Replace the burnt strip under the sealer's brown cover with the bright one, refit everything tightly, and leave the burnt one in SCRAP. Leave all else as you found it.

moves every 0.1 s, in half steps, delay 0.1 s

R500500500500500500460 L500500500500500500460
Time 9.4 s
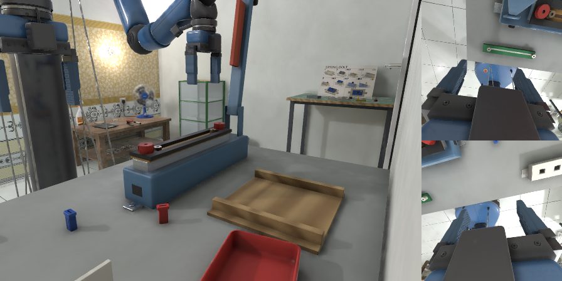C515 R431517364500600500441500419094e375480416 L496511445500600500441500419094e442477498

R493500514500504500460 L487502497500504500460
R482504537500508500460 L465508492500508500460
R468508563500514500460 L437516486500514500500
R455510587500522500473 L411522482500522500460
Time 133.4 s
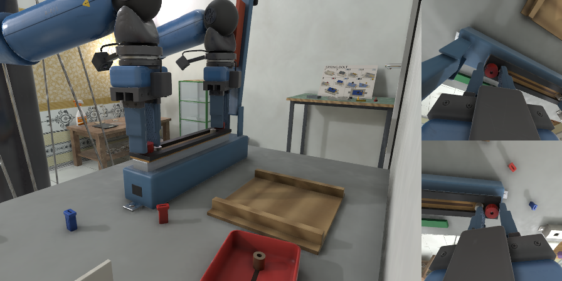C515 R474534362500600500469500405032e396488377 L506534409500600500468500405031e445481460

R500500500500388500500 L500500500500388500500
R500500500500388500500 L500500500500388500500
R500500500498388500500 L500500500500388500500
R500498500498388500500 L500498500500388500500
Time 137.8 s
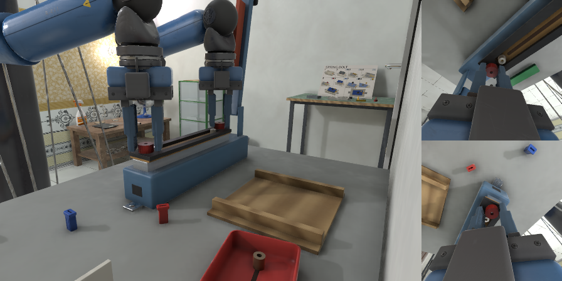C515 R474534362500600500402500482031e396488377 L506534409500600500401500483024e445481460

R500498500500388500500 L500500500500388500500
R500500500500388502500 L500500500500386500500
R498500500500388502500 L500500500500388500500
R500498500500388500500 L500500500500388500500
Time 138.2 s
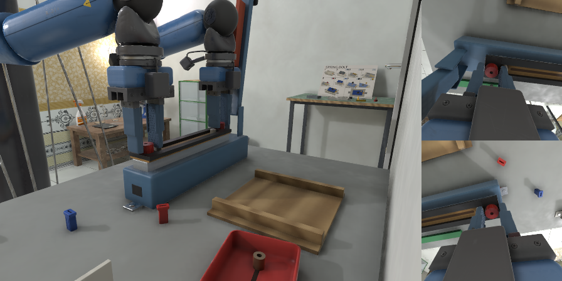C515 R474534362500600500449500414031e396488377 L506534409500600501449500414032e445481460

R500498500500388500500 L500498500500388500500
R500500500500388500500 L500498500500388500500
R500500500500388500500 L500500500500388500500
R500500500500388500500 L500500500500388500500
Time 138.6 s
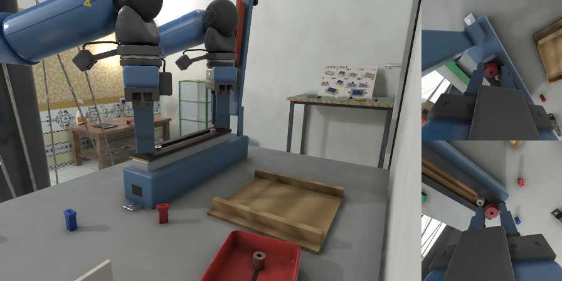C515 R474534362500600500532500405031e396488377 L506534409499600501532501405032e445481460

R500498500500388500500 L500498500500388498500
R500498500500388500500 L500498500500388498500
R500498500500386500500 L498500500500388500500
R498500500500388500500 L498500500500388500500
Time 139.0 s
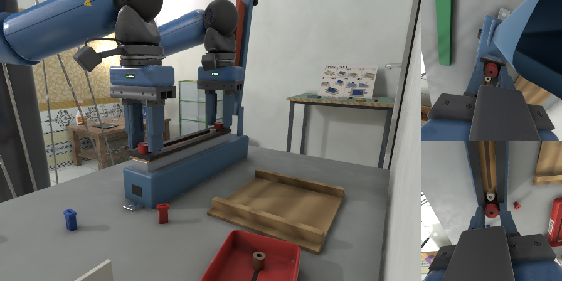C515 R474534362500600500588500453031e396488377 L506534409500600500588500453032e445481460

R500500500500388500500 L500500500500388500500
R500500500500388500500 L500500500500388500500
R500500500500396500500 L500500500500394500500
R500500500500436500500 L500500500500436500500
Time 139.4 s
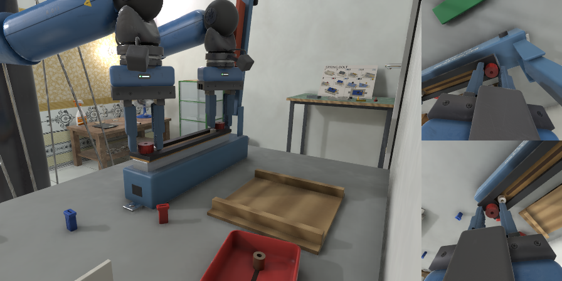C515 R474534362500600500589500546031e397488377 L506534409500600500589500546032e445481460

R500498500500478500500 L500500500500480500500
hold
hold
R500500500500504500489 L500498500500502500489
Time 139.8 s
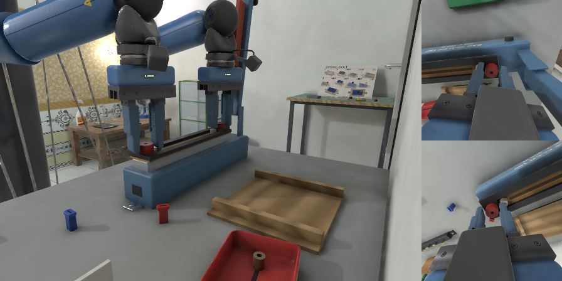C515 R474534362500600500578500562031e397488377 L506534409500600500579500562032e445481460

R498500500500514500500 L500498500500512500500
R498500500500552500500 L500500500500552500500
R500500502500592500500 L500500500500592500500
R500500502500608500500 L500500500500610500500
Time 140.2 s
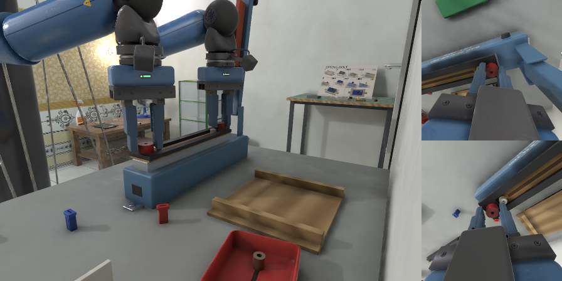C515 R474534362500600500593500538026e396488377 L506534409500600500593500537025e445481460

R500500500500612500500 L500500500500612500500
R500500500500612500500 L500500500500612500495
R500500500500612500494 L500500500498612500500
R500500500500612500500 L500500500498612500500
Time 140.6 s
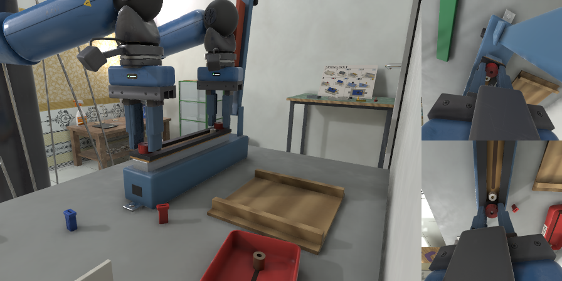C515 R474534362500600500589500455025e396488377 L506534409500600500589500454025e445481460

R500500500500612500500 L500500500500614500500
R500500500500612500500 L500500500500614500500
R500500500500614500500 L500500500500612500500
R500500500500614500500 L500500500500612500500
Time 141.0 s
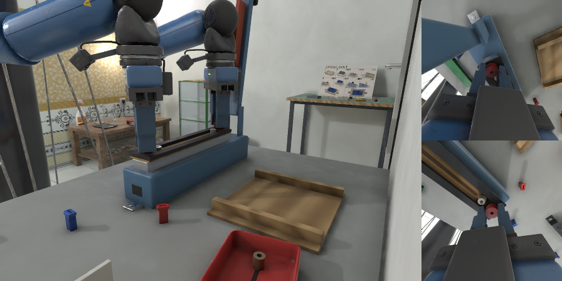C515 R474534362500600500523500403025e396488377 L506534409500600500522500402025e445481460

R500500500500612500500 L500500500500612500500
R500500500500612500500 L502500500500612500500
R500500500500612500500 L502500500500612500500
R500500500500612500500 L502500500500612500500
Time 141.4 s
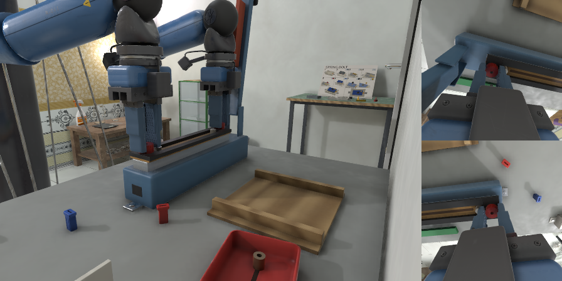C515 R474534362500600500441500419025e396488377 L506534410500600500440500420025e445481460

R500500500500612500500 L502500500500612500500
R500500500500612500500 L500500498500612500500
R500500500500604500500 L500500498500606500500
R500500500500564500500 L500500498500566500500
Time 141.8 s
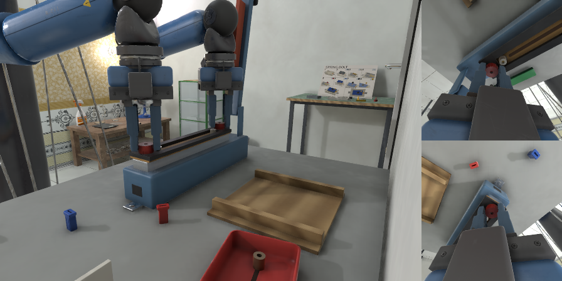C515 R474534362500600500400500492025e396488377 L506534410500600501400500492025e445481460

R500500500500522500500
R500500500500504500500
L500500498498500500500
hold
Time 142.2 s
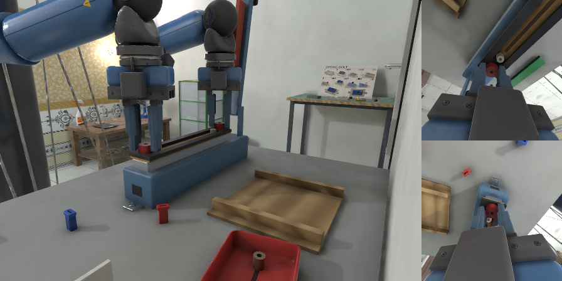C515 R474534362500600500401500511025e396488377 L506534410500600501401500511025e445481460

hold
R500500500500496500510 L500500498500496500510
R500500500500486500507 L500500498500486500507
R500500500500448500500 L500500498500448500500
